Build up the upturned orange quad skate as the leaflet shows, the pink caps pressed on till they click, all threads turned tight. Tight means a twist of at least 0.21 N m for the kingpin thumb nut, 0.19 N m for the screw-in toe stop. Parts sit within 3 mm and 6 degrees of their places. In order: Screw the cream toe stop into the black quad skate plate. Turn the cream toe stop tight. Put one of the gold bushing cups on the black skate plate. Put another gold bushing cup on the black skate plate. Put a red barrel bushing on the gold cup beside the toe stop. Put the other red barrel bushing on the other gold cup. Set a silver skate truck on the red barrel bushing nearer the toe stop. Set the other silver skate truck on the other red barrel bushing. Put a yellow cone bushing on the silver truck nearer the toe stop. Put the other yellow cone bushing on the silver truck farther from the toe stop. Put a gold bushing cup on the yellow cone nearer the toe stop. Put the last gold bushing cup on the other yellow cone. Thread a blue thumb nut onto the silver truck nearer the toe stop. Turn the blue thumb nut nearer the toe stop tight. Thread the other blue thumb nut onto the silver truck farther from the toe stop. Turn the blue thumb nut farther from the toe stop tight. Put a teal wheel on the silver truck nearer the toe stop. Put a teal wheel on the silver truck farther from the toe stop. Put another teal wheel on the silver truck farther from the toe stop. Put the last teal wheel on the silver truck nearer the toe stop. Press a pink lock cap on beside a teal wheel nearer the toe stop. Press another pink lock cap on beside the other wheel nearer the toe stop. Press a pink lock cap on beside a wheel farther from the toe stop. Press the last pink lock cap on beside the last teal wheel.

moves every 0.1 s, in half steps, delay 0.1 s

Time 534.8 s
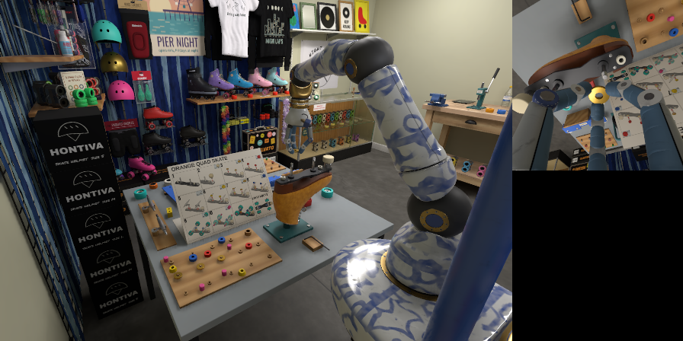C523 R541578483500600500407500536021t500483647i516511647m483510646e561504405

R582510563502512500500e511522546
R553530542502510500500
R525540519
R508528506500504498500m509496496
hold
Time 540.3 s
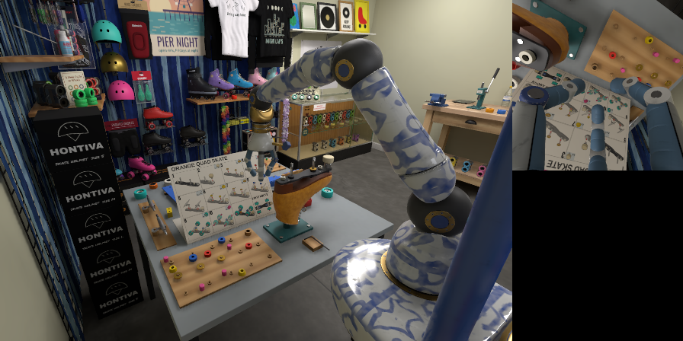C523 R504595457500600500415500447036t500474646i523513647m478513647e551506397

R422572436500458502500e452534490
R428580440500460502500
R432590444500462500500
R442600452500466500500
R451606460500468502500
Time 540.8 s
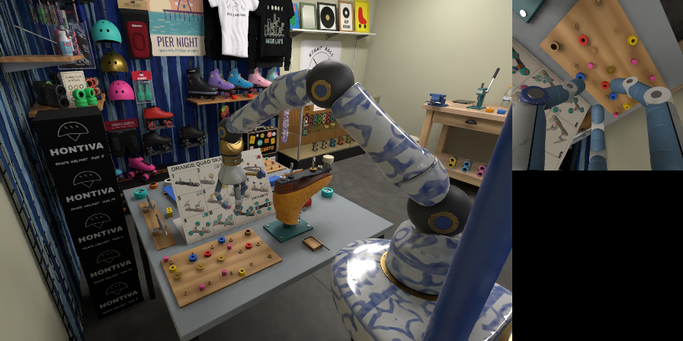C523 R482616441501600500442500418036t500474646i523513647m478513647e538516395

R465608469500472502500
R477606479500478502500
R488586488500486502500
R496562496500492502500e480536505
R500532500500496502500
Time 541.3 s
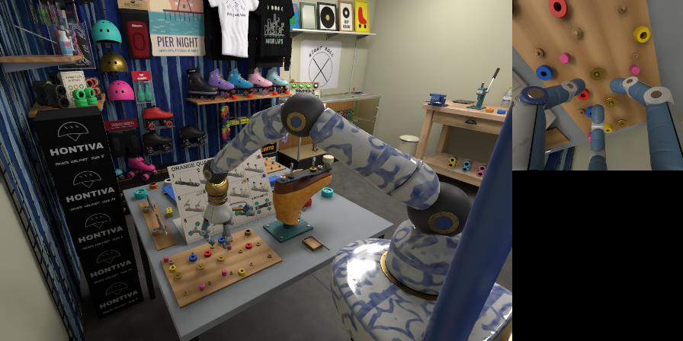C523 R473644433501600500463500407036t500474646i523513647m478513647e527532398

R500510502
hold
hold
R502520502
R502542502
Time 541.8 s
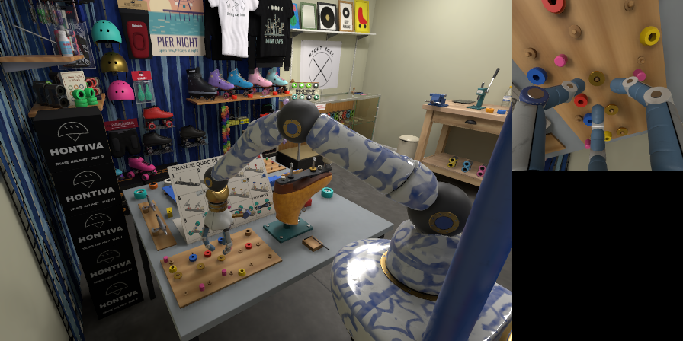C523 R472648433500600500465500406036t500474646i523513647m478513647e525534399

R500546502
R500538500
R502528500
R500518500
R500510500
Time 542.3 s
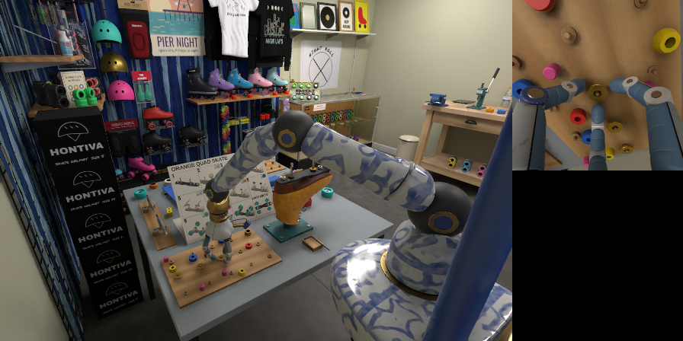C523 R473658434500600500465500406036t500474646i523513647m478513647e523541401

hold
hold
Rt500505500i495497500m504497500
hold
hold
Rt500505500i494497499m505498500
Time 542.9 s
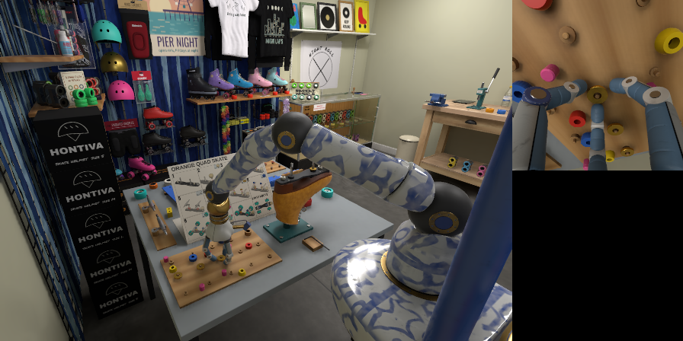C523 R473659433500600500465500406031t500478646i522512647m480511647e523542401

Rm504498500
Rt500505500m504498500
Rt500499500i495497500m500499500
Rt500502499i497498499m503497499
Rt500505497i493496496m507494496
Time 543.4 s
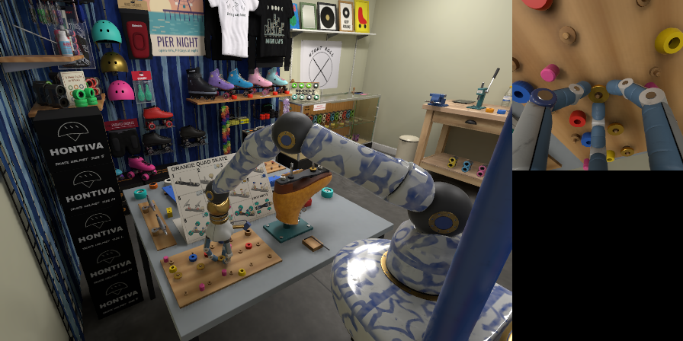C523 R473659433500600500465500406023t500482647i518510647m484511647e523542401

Rt500508497i492496496m509494496
R502492502m508494496
R502474502
R506450506500504500500
R517426515500510500500
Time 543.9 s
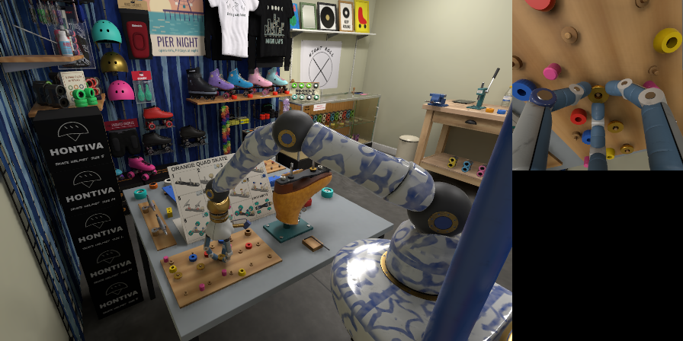C523 R473657434500600500465500406021t500482646i517510646m484510647e523540401

R533408531500514500500
R547400545500516500500e542432499
R556398554500516498500
R560400558500518498500
R564404560500518498500
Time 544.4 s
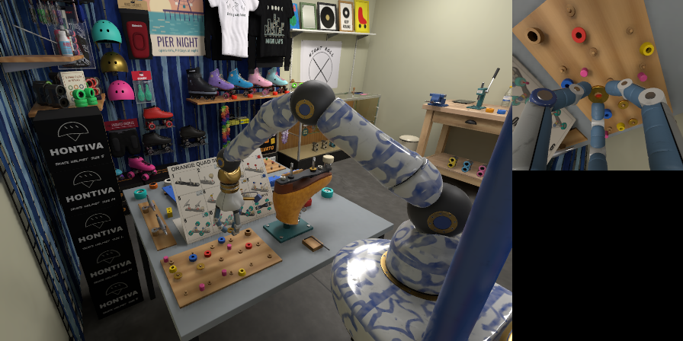C523 R483633442500600500453500412021t500482646i517510646m484510647e534523400

R568408560500518498500
R570408562500518500500
R570410560500518500500
R572412560498518498500
R572412560498520498500
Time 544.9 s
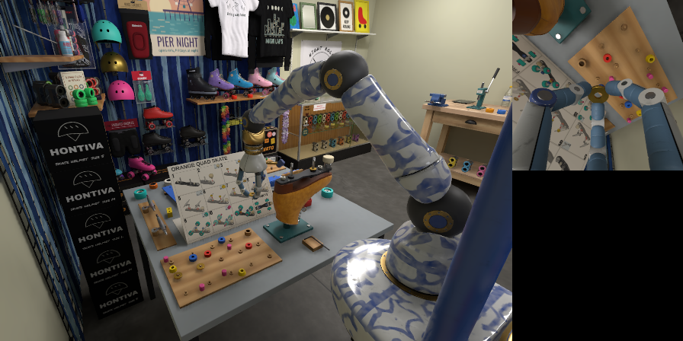C523 R502608458499600500439500421021t500482646i517510646m484510647e549509402

R574414560500520498500e538478503
R578416560500520498500e534482503
R578422560500522500500
R582432559500524500500
R572462548500522498500
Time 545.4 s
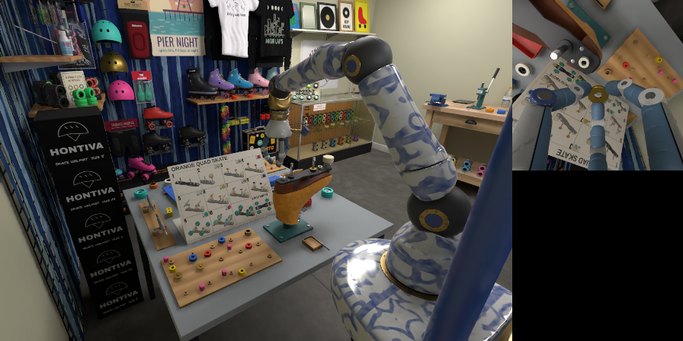C523 R523584473499600500424500435021t500483646i517510646m484510647e560503403

R549500532500518498500
R525520517500512498500
R508514506
hold
hold
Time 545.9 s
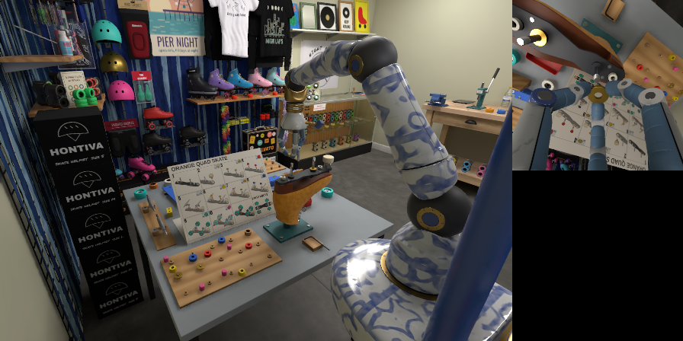C523 R535582481500600500416500446021t500483646i517510646m484510647e563503406

hold
R506518500
R512534500
R508532500
R502520500
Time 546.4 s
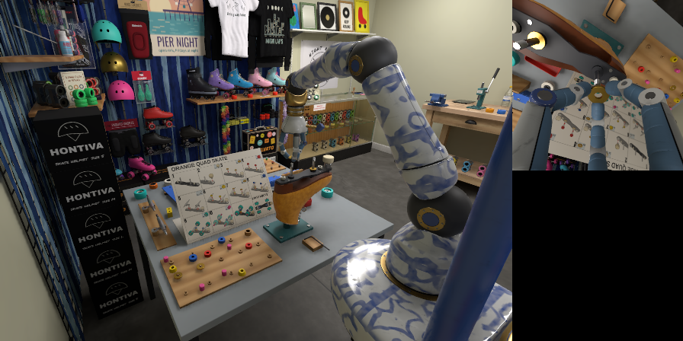C523 R536586480500600500416500446021t500483646i517510646m484510647e563503407

R498514500i493497497m509494495
R496512500
R496508502
R496506502
R498504500
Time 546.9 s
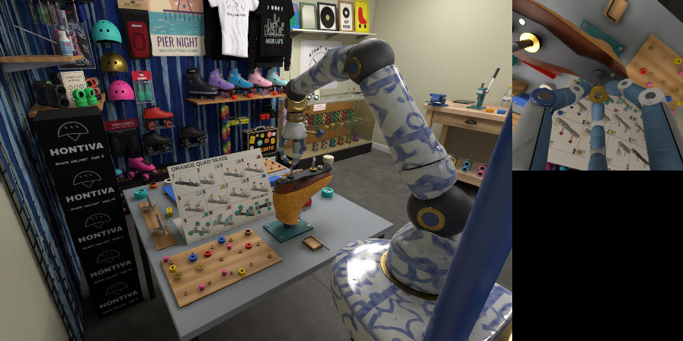C523 R536590481500600500416500446021t500482646i517510646m484510646e562504408

R500504500
hold
hold
hold
R500514500
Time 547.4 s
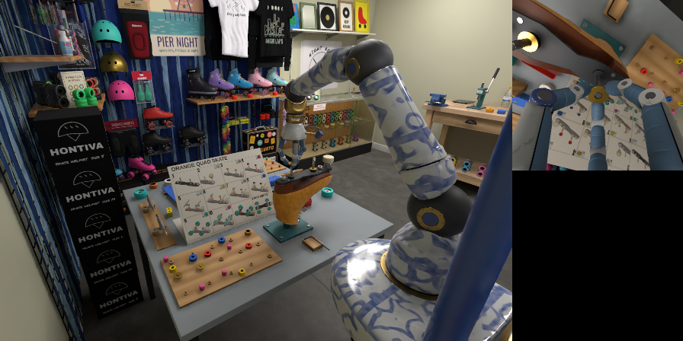C523 R535591481500600500416500446021t500482646i517510646m484510646e562505408

R500528500
R500534500
R502532500
R502532500
R500530500e488508504
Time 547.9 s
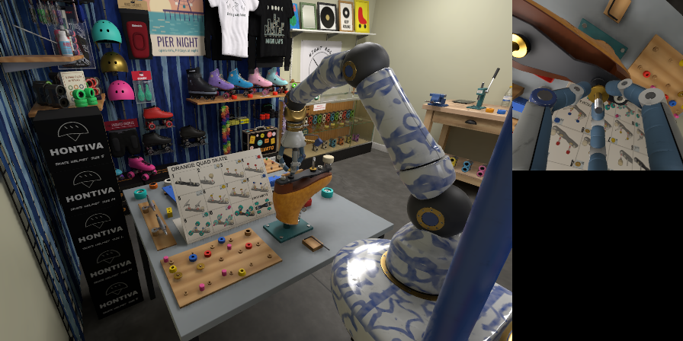C523 R536599481500600500416500446021t500482646i517510646m484510646e561506410

R500522500e490506500
R500512498t499506497i494496497m508494496
hold
R500500500
hold
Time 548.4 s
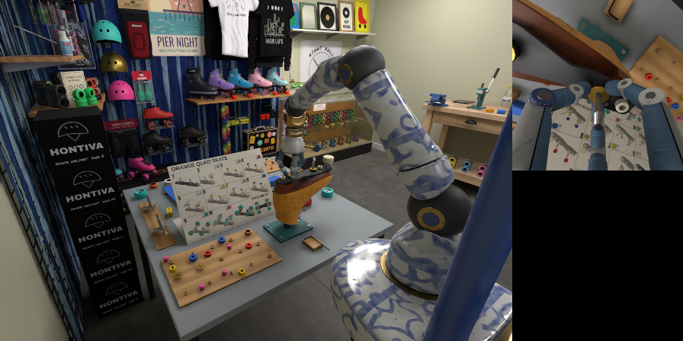C523 R536603481500600500416500446021t500482646i517509646m484510646e559507410

hold
R500500500t500503499i497499499m504497498
R500502500t500500501i499500500m501500500
R500500500t500499500i501500500m499500500
R500496500t500498500i501501500m499501500
R500480500t500498499i502501500m498501500
R500460500t500497500i503501500m498501500
R500438500t500496500i503502500m497502500
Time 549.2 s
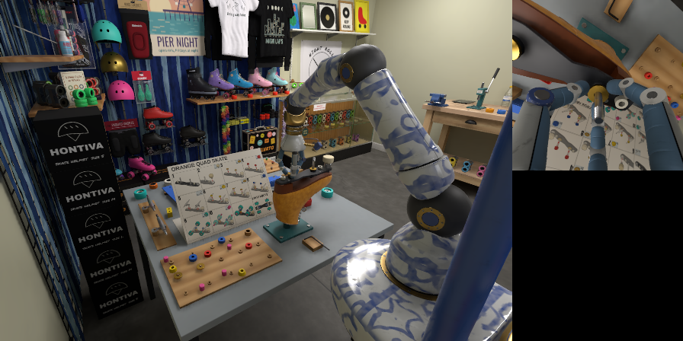C523 R535600481500600500416500446026t500479646i519511646m482511646e560507410

R496420498500498500500i502501500m497501500
R477420483500484500500i501501500
R453438463500470500500t500499500
R430486448500464500500t500499500
R420534439498464500500
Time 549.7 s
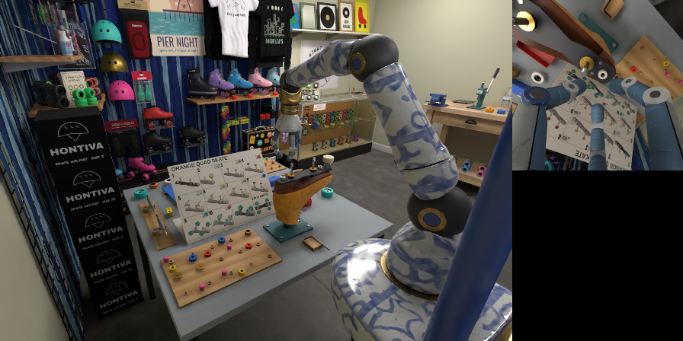C523 R528582476500600501425500434033t500476647i522512647m479512646e563503405

R422562436498466500500
R428574438500470500500e464514485
R434582442500474502500e460520489
R440590446500476502500
R450598454500478500500
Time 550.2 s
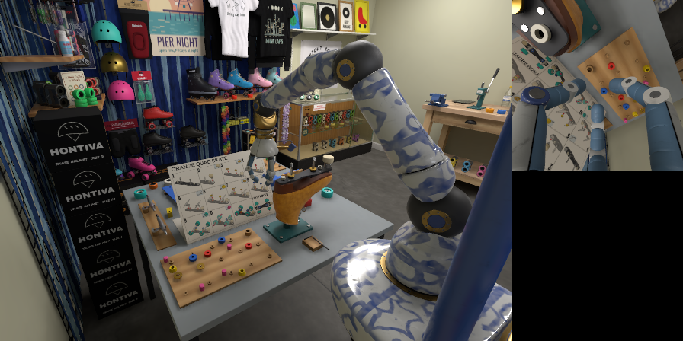C523 R507601460500600500447500415033t500475647i522512647m479512647e554506401

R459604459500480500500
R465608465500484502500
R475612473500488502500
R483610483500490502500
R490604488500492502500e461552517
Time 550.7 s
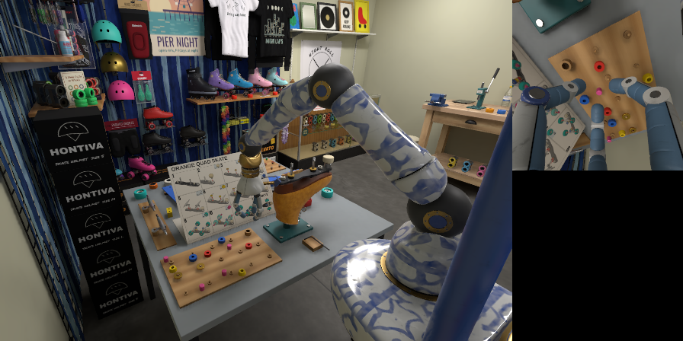C523 R497631451501600500462500408034t500475647i522512647m479512647e542516405

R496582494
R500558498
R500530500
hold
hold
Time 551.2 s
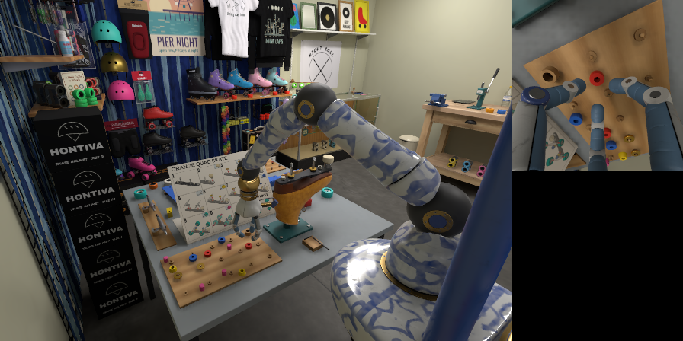C523 R496647450500600500464500407034t500475647i522512647m479512647e536527409

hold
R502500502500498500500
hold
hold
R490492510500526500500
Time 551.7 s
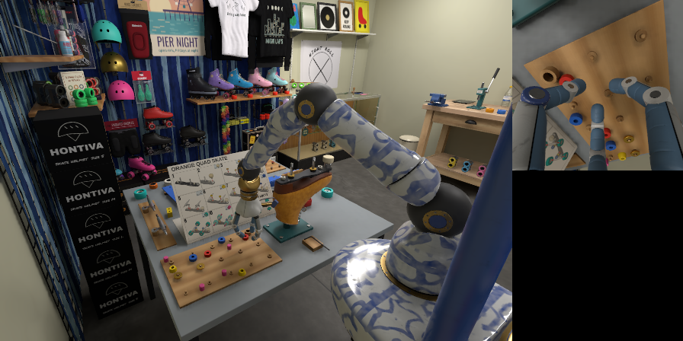C523 R496647450500600500465500406034t500475647i522512647m479512647e536527409

R479488525500554500500
R471494535500568500500
R471504537500568500500
R483506523500544500500
R494502508500516500500
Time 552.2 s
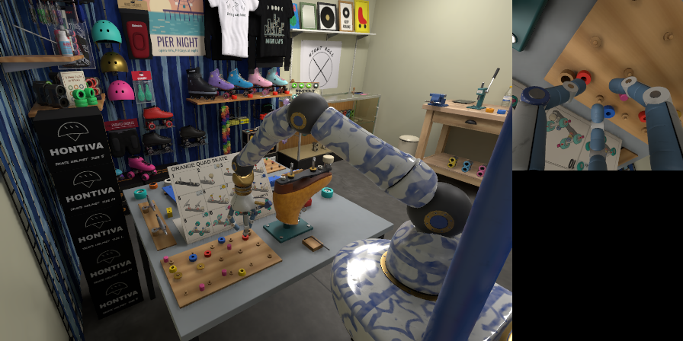C523 R491647457500600500424500434034t500475647i522512647m479512647e532532409

hold
hold
R504502506500530500500
R510502514500560500500
R509504520500568500500e486514490
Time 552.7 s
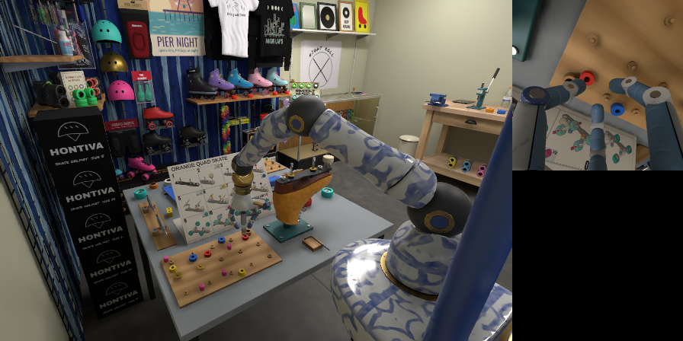C523 R491647459500600500413500450034t500475647i522512647m479512647e531534409

R505504522500562500500e486518492
R503502516500538500500e492512496
R502500506e498504500
Re502498502
hold
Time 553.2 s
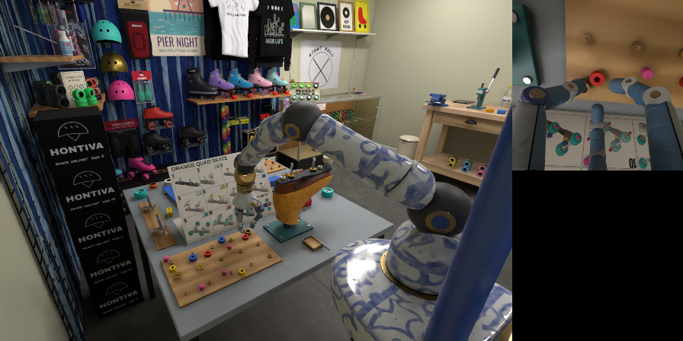C523 R492648462500600500401500484034t500475647i522512647m479512647e529537408

hold
R500522500
R502544500
R500548500
R500540500
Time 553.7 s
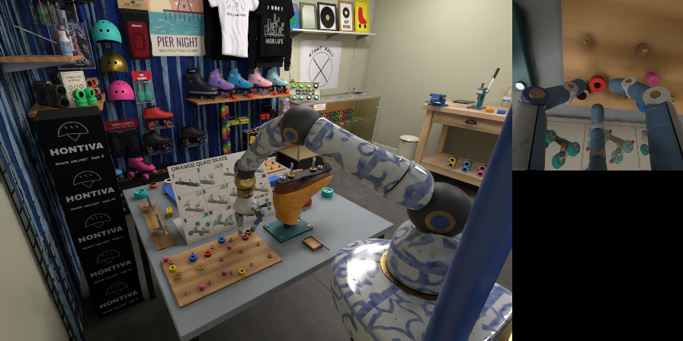C523 R492654462500600499401500484034t500475647i522512647m479512647e528539409

R502528500
R502518500
R500510500
hold
Rm499501500
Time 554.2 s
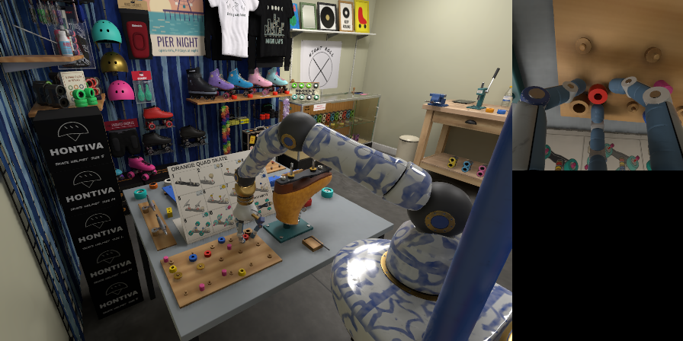C523 R492659462500600500401500484033t500475646i522512647m479512646e527544411

hold
Rt500502500i497499500m502499500
Rt500505500i496498500m504498500
hold
R500502500500500500500t500505500i496498500m504498500
Rt500506499i496498500m504498500
Rt500506499i496498500m504498500
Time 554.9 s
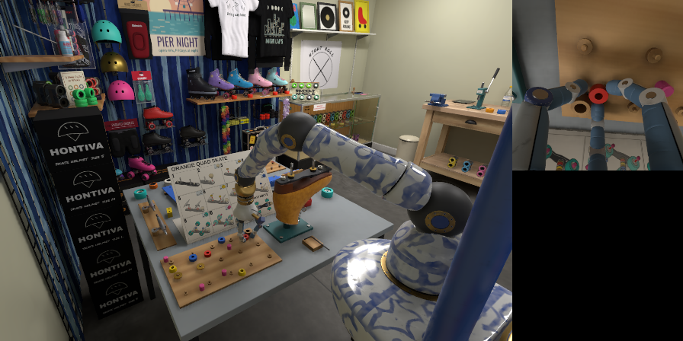C523 R493659462500600500401500484026t500477647i518510647m483510646e527544411

Rt500506500i500500499m499500500
Rt500501499i498500499m502500499
Rt500503498i493497497m506497497
Rt500506497i489494495m511494495
R498498498t500508496i488493494m512493494
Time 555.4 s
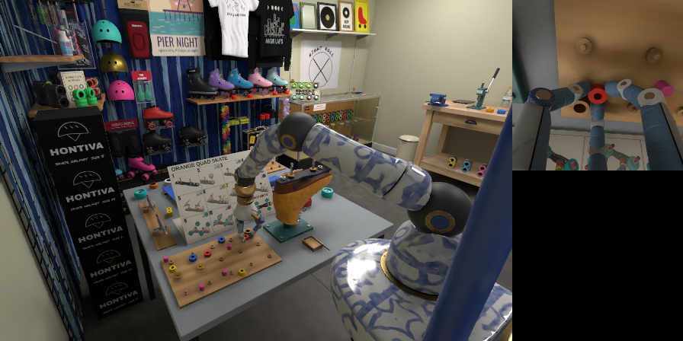C523 R493659462500600500401500484021t500481646i516509646m484509646e527544411

R498482498i489494495
R500462500m511495495
R504434502500502500500
R504410504500504500500
R508388508500506500500
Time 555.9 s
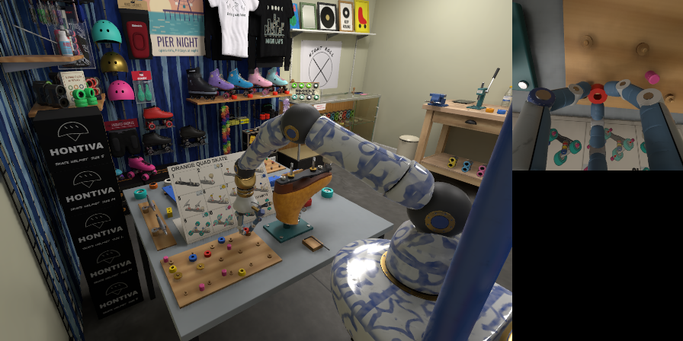C523 R493649462500600500401500485020t500482646i516509646m485509646e528538409

R516378511500506498500e527438475
R523376517500508498500e529442479
R529378523500510500500e536446487
R539382531498514500500
R551388536498516498500
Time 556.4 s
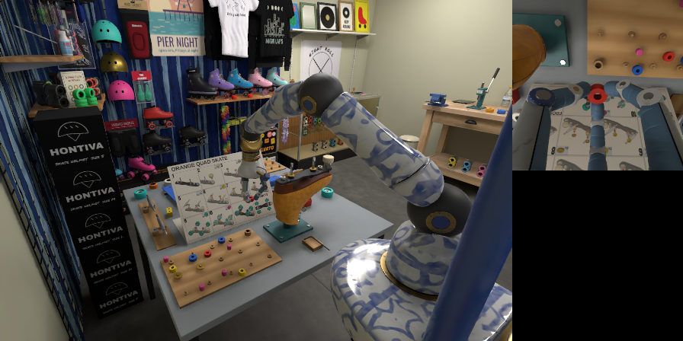C523 R499616467499600501400499493020t500482646i516509646m485509646e537521403

R559394542500516498500
R567402546500518498500
R576412550500520500500
R586420551500520500500
R592430553500522498500e533486517
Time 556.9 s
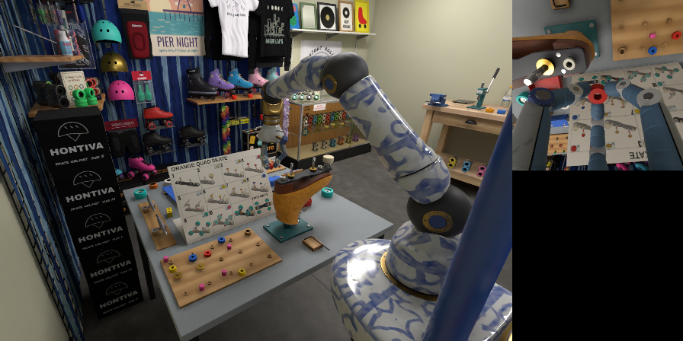C523 R517589478499600500401499510020t500482646i516509646m485509646e549511405

R598440555498524498500e529492523
R602452557500524500500e533494527
R608462555500526500500
R608482551500526498500
R599504545500526498500
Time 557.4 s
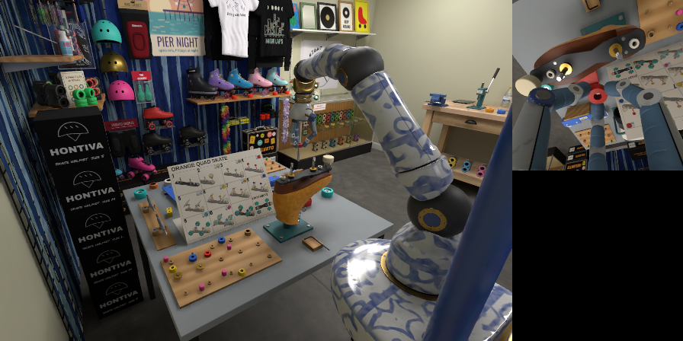C523 R546575492500600500406500533020t500482646i516509646m485509646e559508411

R569526530500522500500
R536536515500514500500
R514526506
hold
hold
